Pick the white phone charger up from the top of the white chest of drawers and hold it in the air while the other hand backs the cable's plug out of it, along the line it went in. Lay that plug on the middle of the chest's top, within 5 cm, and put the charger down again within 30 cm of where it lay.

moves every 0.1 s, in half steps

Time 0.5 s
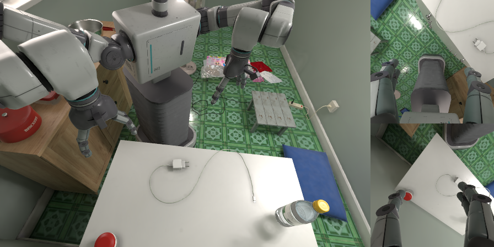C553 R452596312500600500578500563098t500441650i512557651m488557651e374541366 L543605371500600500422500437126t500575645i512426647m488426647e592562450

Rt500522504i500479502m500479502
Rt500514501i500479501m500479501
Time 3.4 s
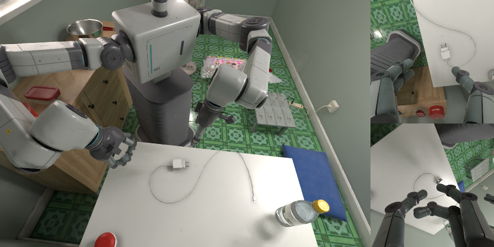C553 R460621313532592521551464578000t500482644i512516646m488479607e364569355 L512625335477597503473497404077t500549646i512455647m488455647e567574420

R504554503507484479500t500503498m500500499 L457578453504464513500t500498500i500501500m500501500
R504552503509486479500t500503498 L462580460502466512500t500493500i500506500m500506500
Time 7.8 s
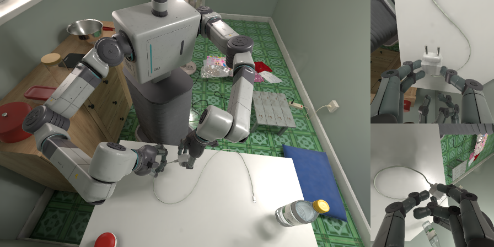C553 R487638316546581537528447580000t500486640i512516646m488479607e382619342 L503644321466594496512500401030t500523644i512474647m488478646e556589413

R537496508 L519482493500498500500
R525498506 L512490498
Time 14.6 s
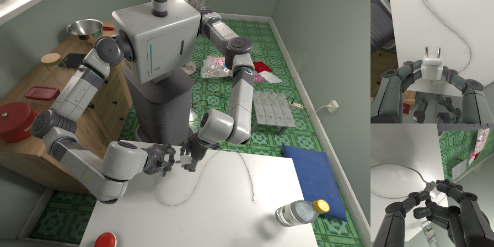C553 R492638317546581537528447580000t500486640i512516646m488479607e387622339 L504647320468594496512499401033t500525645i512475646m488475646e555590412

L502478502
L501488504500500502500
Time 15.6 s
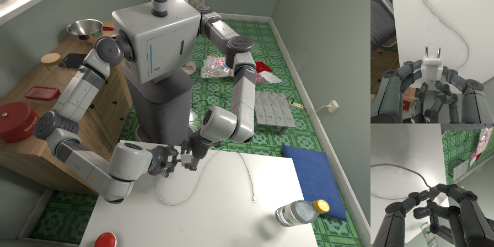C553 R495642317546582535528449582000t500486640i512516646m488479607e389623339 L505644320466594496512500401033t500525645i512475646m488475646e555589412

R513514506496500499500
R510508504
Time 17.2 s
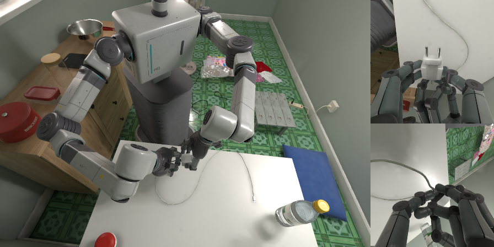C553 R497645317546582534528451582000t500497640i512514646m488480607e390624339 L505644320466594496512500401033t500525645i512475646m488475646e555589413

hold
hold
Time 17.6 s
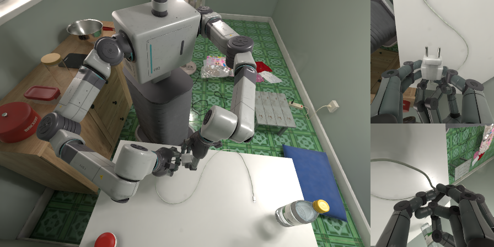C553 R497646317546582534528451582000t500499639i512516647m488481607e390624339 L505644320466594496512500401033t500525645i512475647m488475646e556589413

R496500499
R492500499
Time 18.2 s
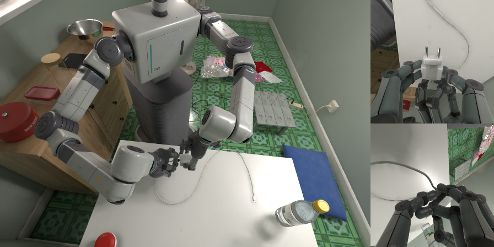C553 R495646316546582534527450582000t500501638i512517647m488482607e388624340 L504644320466594496511500401033t500525645i512475647m488475646e555589412

R482496499
R480496499
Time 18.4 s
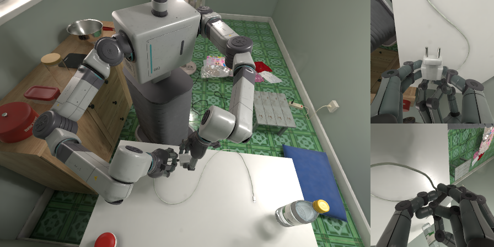C553 R493646316546582534527450582000t500502638i512518648m488482607e387623340 L503644320466594496511500401033t500525645i512475647m488475646e555589412

R478496499
R480494501
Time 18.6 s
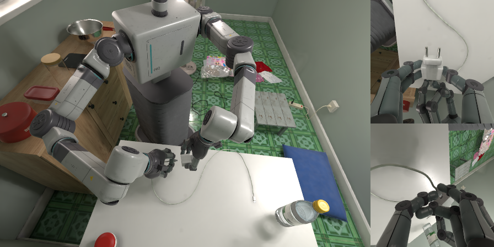C553 R491646316546582534528451582000t500503637i512518648m488482607e385622341 L505644320466594495512499401033t500525645i512475647m488475646e555589412

R484498501
R489498502
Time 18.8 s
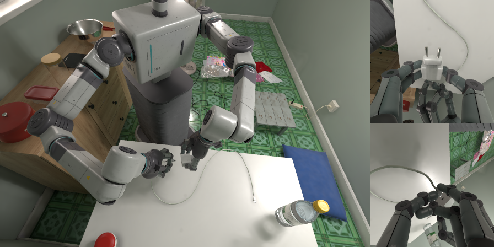C553 R489646315546582534527451582000t500503637i512518648m488482607e384621341 L505644320466594496512500401033t500525645i512475647m488475646e555589412

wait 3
R500496502
hold
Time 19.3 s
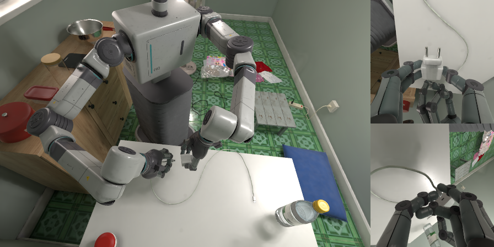C553 R489646315546582534527451582000t500503636i512518648m488482607e384621342 L505644320466594496512500401033t500525645i512475647m488475646e555589412

R500496500
hold
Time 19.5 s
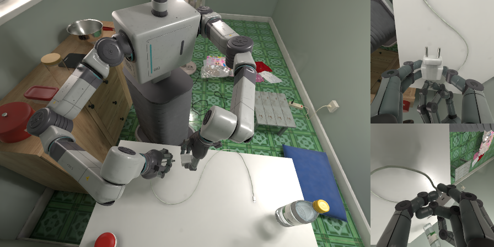C553 R489646315546582534527451582000t500503636i512518648m488482607e384621342 L505644320466594496512500401033t500525645i512475647m488475646e555589412

hold
hold
R503496492500502502500 L500498510
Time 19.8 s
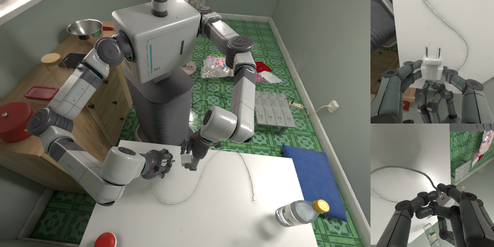C553 R489646315546582534527451582000t500503636i512518648m488482607e384621341 L505644320466594496512500401033t500525645i512475647m488475646e555589412

R507498481501504506500 L499500518502500500500
R519500469505506509500 L500506524
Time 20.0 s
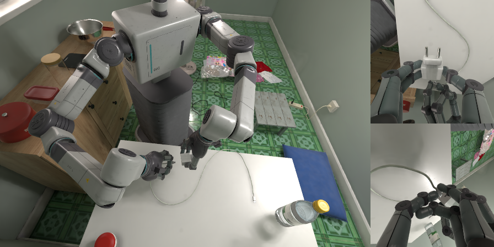C553 R490646313545583534529451582000t500503636i512518648m488482607e386622340 L505645321466594496512500401033t500525645i512475647m488475646e557589413

R533502459506510513500 L502512525
R548506451508512515500 L503518521502500500500
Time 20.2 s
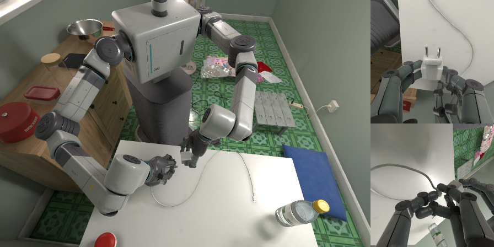C553 R493647308543584535534450580000t500503636i512518648m488482607e392623338 L505646324466594496512500401033t500525645i512475647m488475646e559589414

R557510448507514517500 L501520516
R560516451507514517500 L500524514502500500500
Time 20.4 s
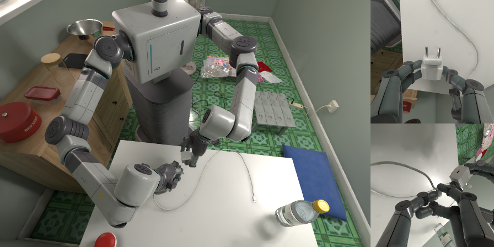C553 R497648304540585535539449577000t500503636i512518648m488482607e402624335 L505648325466594497512501401033t500525645i512475647m488475646e560590414

R560520453507514519500 L500524512502500500500
R560528455509514520500 L498524510t500473489i500524491
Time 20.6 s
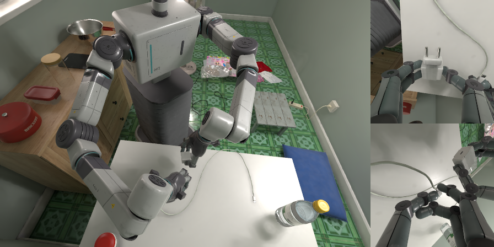C553 R505651298535586537548450572000t500503636i512518648m488482607e412623332 L505651326466594498512502401033t500525645i512475647m488475646e561592415

R557532458507514517500 L501524508502500498500
R555540462507516517500 L499522506
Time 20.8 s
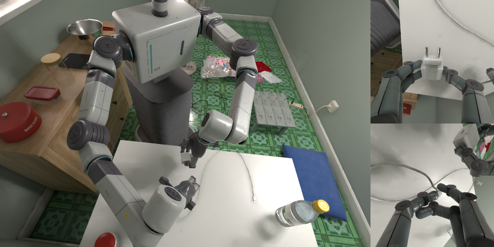C553 R511654293531587538554451568000t500503636i512518648m488482607e422622330 L505654326466594499512503401033t500525645i512475646m488475646e561593415

R550546465505514517500 L499518504502500500500
R538548476504510513500 L499510504
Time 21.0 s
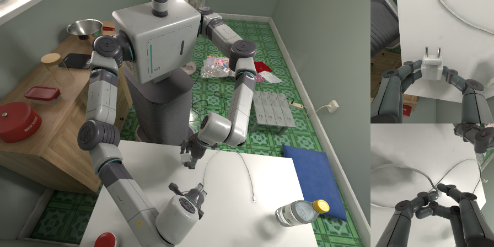C553 R516659289527588539561452564000t500503636i512518648m488482607e432620330 L505657326466594500512504401033t500525645i512475646m488475646e560594414

R527544486501506506500 L501506504
R513536494
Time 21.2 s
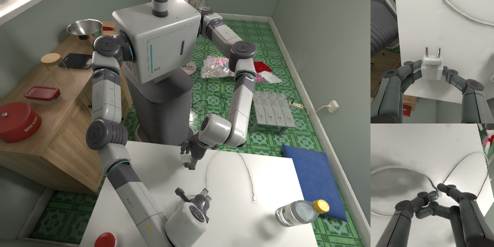C553 R519664287526588540563453562000t500503636i512518648m488482607e437619331 L505658326466594500512504401033t500525645i512475646m488475646e560595414

R507528497
R502518500
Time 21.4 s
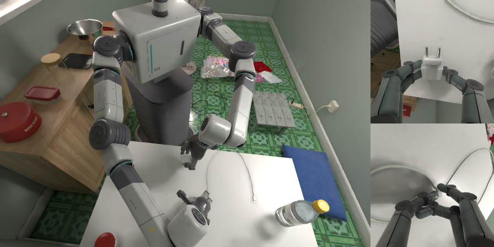C553 R520668286526588540563454562000t500503636i512518648m488482607e439620331 L505658326466594500512504401033t500525645i512475646m488475646e560595414

R502510502
hold
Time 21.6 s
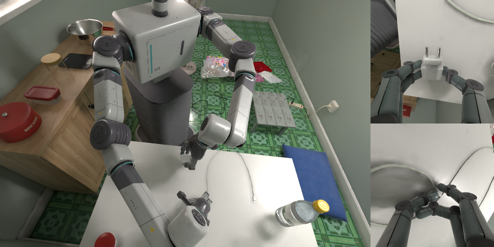C553 R520669286526588539563454562000t500503636i512518648m488482607e439620331 L505658326466594500512504401033t500525645i512475646m488475646e560595414

hold
Rt500491507i500499499
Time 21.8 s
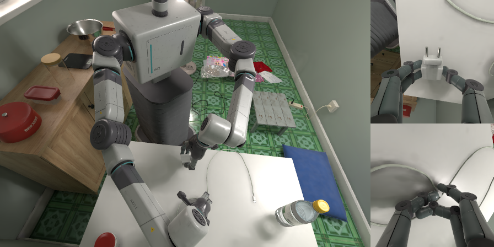C553 R520669286526588539563454562000t500504636i512518648m488482607e439620331 L505658326466594500512504401033t500525645i512475646m488475646e560595414

Rt500480509i500511500
R499500504t500482506i500509498
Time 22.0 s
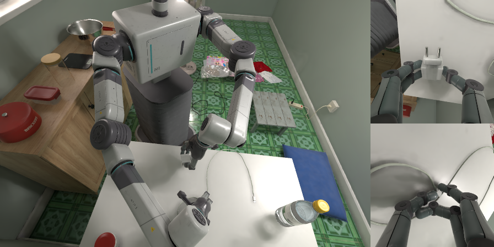C553 R521669286526588539563454562000t500499640i512520648m488481607e439620331 L505658327466594500512504401033t500525645i512475646m488475646e560595414

Rt500486502i500508497
Rt500488500i500503499
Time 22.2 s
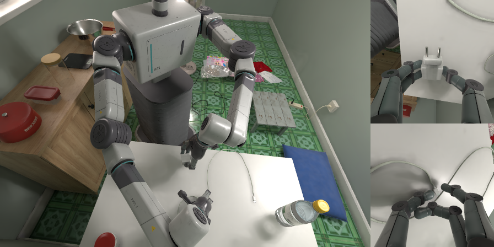C553 R521668287526588539563454562000t500495639i512526646m488480607e440620331 L505658327466594500512504401033t500525645i512475646m488475646e560595414

Rt500489500i500499501
Rt500489499i500497501 L500498502
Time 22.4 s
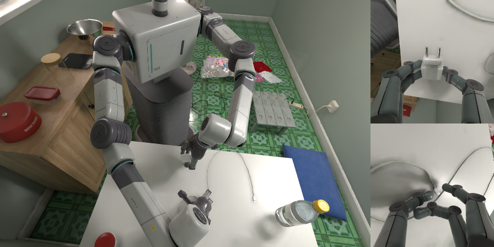C553 R521668286526588539563454562000t500494638i512527646m488479606e440620331 L505658327466594500512504401033t500525645i512475646m488475646e560595414

Rt500487501i500497501
Rt500484504
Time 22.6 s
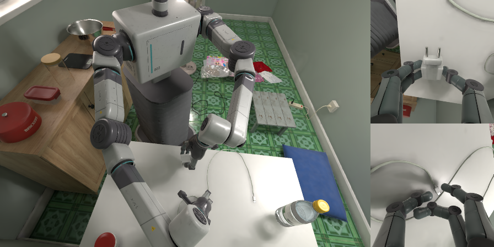C553 R521668286526588539563454562000t500492635i512525647m488479606e440620331 L505658327466594500512504401033t500525645i512475646m488475646e560595414

Rt500483508
Rt500485510i500499500
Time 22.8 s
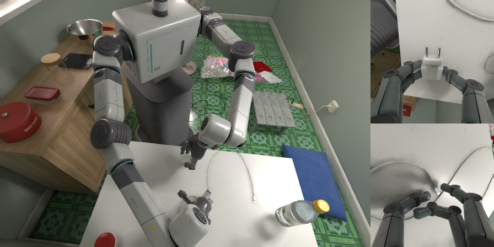C553 R521668286526589539563454562000t500488636i512524647m488479606e440620331 L505658327466594500512504401033t500525645i512475646m488475646e560595414

Rt500492509
Rt500478509i500519499m500516521 L500498500
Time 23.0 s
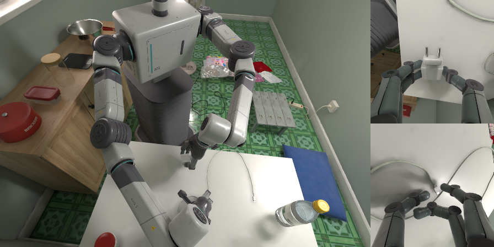C553 R521667286526589538563454562000t500488639i512524647m488479606e439619331 L505658327466594500512504401033t500525645i512475646m488475646e560595414

R493508503t500461506i500519500m500561540 L500502500
R491500503504502501500t500457504 L500506500
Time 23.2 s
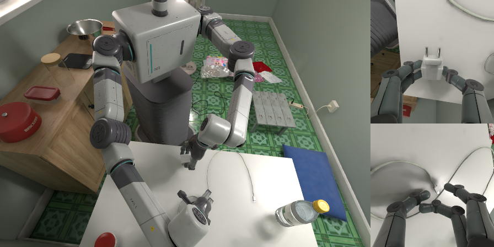C553 R521667286526588539563454563012t500485640i512536647m488493627e439619331 L505658326466594500512504401033t500525645i512475646m488475646e559595414

R484484501504502503500t500455501 L502510500
R477468504t500459498m500523503 L500512500
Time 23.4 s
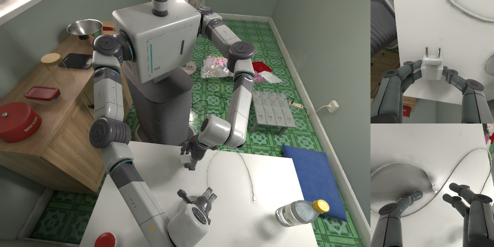C553 R521665286527588539563453562045t500473642i512541647m488528645e439619331 L505659326466594500512504401033t500525645i512475646m488475646e559596414

R470450511t500471497 L500512502
R462432520t500485497 L499512504
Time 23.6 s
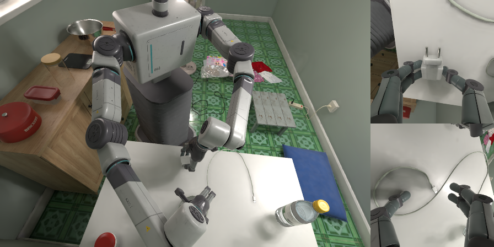C553 R517661287525588539564454561082t500443641i512543647m488541646e435618330 L505661326466594500512504401033t500525645i512475646m488475646e559597414

R455424529t500506502 L501510506
R448430534t500515505 L501510506
